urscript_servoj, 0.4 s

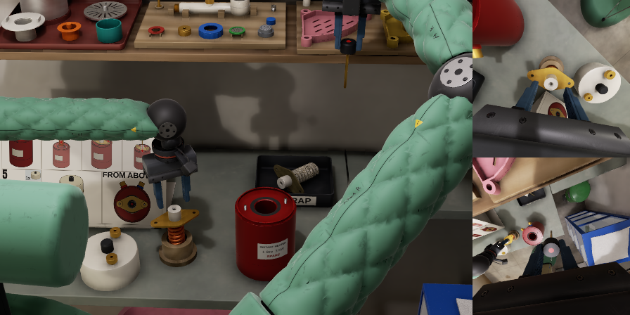R joints -44 142 51 73 -55 94 -156, 879 -375 526, 0 1 -100, 0 -100 -1, 30. L joints 97 26 -99 97 -85 82 103, 781 -13 166, 0 0 -100, -53 85 -1, 50. Torso joints 634. Camera -481 -397 1182, 81 15 -57, 17 -98 -2
servoj([-0.7715, 2.4862, 0.8902, 1.2719, -0.9585, 1.6336, -2.7170]) # right
rq_move(184) # right
servoj([1.6938, 0.4517, -1.7331, 1.7015, -1.4869, 1.4392, 1.7945]) # left
rq_move(138) # left
set_torso([0.634])

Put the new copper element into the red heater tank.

rq_move(255) # right
servoj([1.6650, 0.4451, -1.7480, 1.6933, -1.5140, 1.4164, 1.8042]) # left
